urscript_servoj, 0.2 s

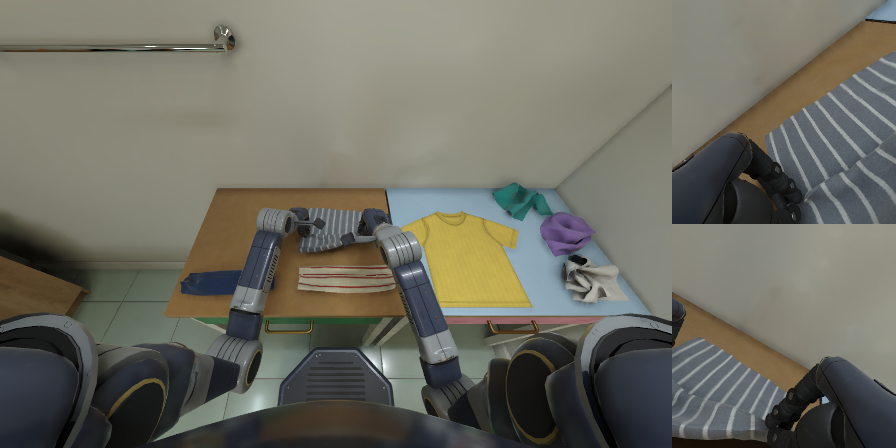R joints 19 1 -38 110 -8 -60 23, 487 -82 876, 24 17 -96, 97 -2 24, 0, tips 15 35 125, 24 45 124, 7 48 125, -10 43 56, -22 42 51. L joints -6 15 -5 88 1 -66 8, 532 106 803, -1 -9 -100, -100 9 0, 0, tips 15 -34 124, 24 -47 124, 6 -47 124, -10 -43 56, -22 -42 51. Torso joints 597. Base. Head 0 54. Camera 105 0 1448, 58 0 -81, 0 -100 0
servoj([0.3374, 0.0249, -0.6641, 1.9222, -0.1410, -1.0465, 0.4018]) # right
rq_move(255) # right
set_thumb([0.015, 0.035, 0.125]) # right
set_index([0.024, 0.045, 0.124]) # right
set_middle([0.007, 0.048, 0.125]) # right
set_ring([-0.010, 0.043, 0.056]) # right
set_little([-0.022, 0.042, 0.051]) # right
servoj([-0.1108, 0.2609, -0.0828, 1.5365, 0.0262, -1.1439, 0.1349]) # left
rq_move(255) # left
set_thumb([0.015, -0.034, 0.124]) # left
set_index([0.024, -0.047, 0.124]) # left
set_middle([0.006, -0.047, 0.124]) # left
set_ring([-0.010, -0.043, 0.056]) # left
set_little([-0.022, -0.042, 0.051]) # left
set_torso([0.597])
set_base([0.000, 0.000, 0.0000])
set_head([0.0016, 0.9508])

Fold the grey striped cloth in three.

servoj([0.3219, 0.1341, -0.6682, 1.8929, -0.0710, -1.1297, 0.4129]) # right
rq_move(254) # right
set_thumb([0.016, 0.048, 0.121]) # right
set_index([0.022, 0.042, 0.123]) # right
set_middle([0.006, 0.043, 0.122]) # right
servoj([-0.1106, 0.2620, -0.0826, 1.5293, 0.0267, -1.1377, 0.1342]) # left
set_thumb([0.016, -0.043, 0.121]) # left
set_index([0.022, -0.042, 0.123]) # left
set_middle([0.006, -0.045, 0.123]) # left
set_ring([-0.011, -0.042, 0.056]) # left
set_little([-0.021, -0.042, 0.050]) # left
set_base([0.000, 0.000, 0.0001])
set_head([-0.0008, 0.9508])
